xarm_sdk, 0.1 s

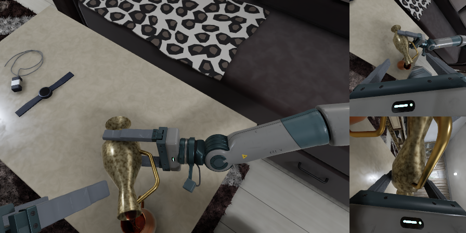R 576 353 636, 25 97 -8, 24 2 97, 100. L 435 393 808, 35 -47 -81, -5 -87 48, 128. Camera 349 226 1206, 45 -6 -89, -17 -99 -2
right.set_servo_cartesian([576.4, 353.3, 635.7, 94.7, -13.4, 164.6])
right.set_gripper_position(663)
left.set_servo_cartesian([434.7, 393.4, 807.8, 149.3, -19.3, 7.9])
left.set_gripper_position(850)

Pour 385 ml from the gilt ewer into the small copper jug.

right.set_servo_cartesian([577.1, 353.1, 640.2, 94.8, -13.2, 164.6])
right.set_gripper_position(594)
left.set_servo_cartesian([434.4, 393.2, 808.1, 149.3, -19.3, 7.9])
